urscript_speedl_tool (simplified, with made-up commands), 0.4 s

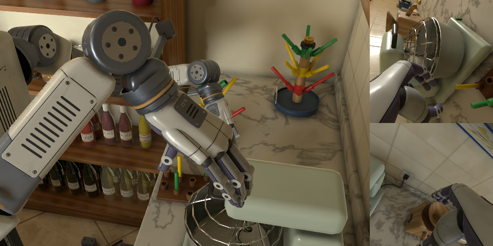R 21 414 393, 0 100 0, 93 0 -36, 96, tips 15 -12 123, 21 106 124, 4 106 125, -13 107 122, -28 104 102. L 118 760 826, 53 84 -11, 18 1 98, 35, tips 15 -22 124, 23 -72 125, 6 -72 125, -10 -40 66, -22 -39 59. Base. Camera 969, -1 63 78, 100 1 0

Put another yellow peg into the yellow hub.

right: speedl(in_tool([0.000, 0.000, 0.000, 0.00, 0.00, 0.00]), a=5)
right: rq_move(0)
right: set_thumb([0.000, 0.000, 0.000])
right: set_index([0.000, 0.000, 0.000])
right: set_middle([0.000, 0.000, 0.000])
right: set_ring([0.000, 0.000, 0.000])
right: set_little([0.000, 0.000, 0.000])
left: speedl(in_tool([0.071, -0.045, 0.110, 0.25, -0.25, 0.40]), a=5)
left: rq_move(162)
left: set_thumb([0.000, 0.000, 0.000])
left: set_index([0.000, 0.000, 0.000])
left: set_middle([0.000, 0.000, 0.000])
left: set_ring([0.000, 0.000, 0.000])
left: set_little([0.000, 0.000, 0.000])
set_base([0.000, 0.000, 0.000])
